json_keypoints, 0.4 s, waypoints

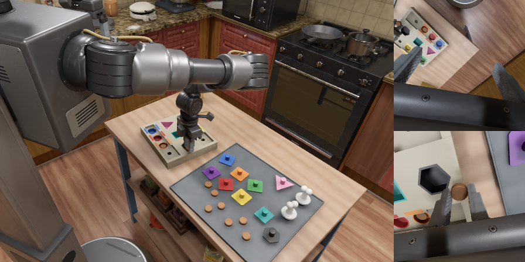R 400 -287 72, -1 0 -100, -59 -81 0, 26. L 314 15 491, 0 0 -100, 0 100 0, 110. Base. Camera -353 -615 832, 72 28 -64, 38 -92 2
{"right": {"points": [400.7, -287.0, 192.0, 413.3, -268.7, 71.9, 386.5, -305.5, 72.1]}, "left": {"points": [314.4, 15.0, 610.5, 314.4, 80.1, 490.6, 314.5, -49.9, 490.5]}, "base": [0.0, 0.0, 0.000]}

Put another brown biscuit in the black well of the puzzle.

{"right": {"points": [438.9, -266.4, 184.4, 450.7, -248.8, 64.3, 425.4, -284.2, 64.5]}, "left": {"points": [314.8, 15.1, 610.4, 314.7, 80.2, 490.4, 314.8, -49.8, 490.3]}}
